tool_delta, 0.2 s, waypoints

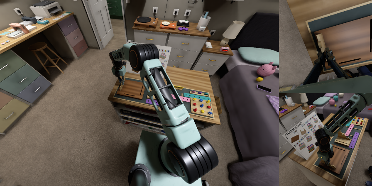R -163 663 565, 0 100 0, 97 0 -24, 5. Base. Camera 731, 0 83 56, 100 0 0

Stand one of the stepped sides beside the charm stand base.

R500500502500500500495 B500500500
